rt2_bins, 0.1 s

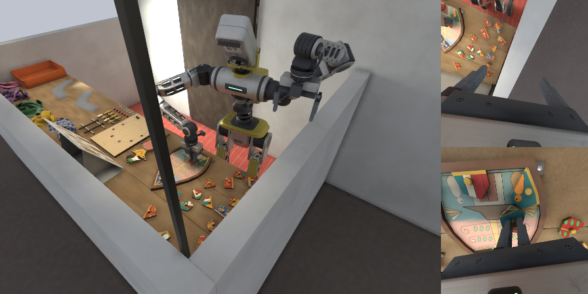R 331 -137 61, 0 0 -100, -2 100 0, 11. L 377 339 539, 0 0 -100, 0 100 0, 110. Base. Camera 1062 454 960, -65 -37 -66, -49 87 -1

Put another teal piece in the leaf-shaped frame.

0 128 128 127 128 128 128 254 128 128 128 128 128 128 0 128 128 128
